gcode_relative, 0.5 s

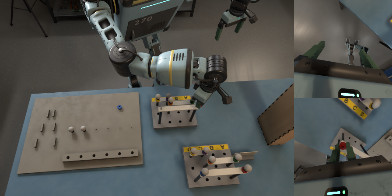R 596 -26 206, 0 0 -100, 40 -91 0, 21. L 332 300 229, 0 0 -100, 0 -100 0, 110. Base. Camera 881 -406 923, -47 23 -85, 44 90 0

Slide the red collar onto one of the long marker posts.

T1 G91 G1 X-8.7 Y-2.3 Z-4.8 A0.0 B0.0 C0.0 S0.2
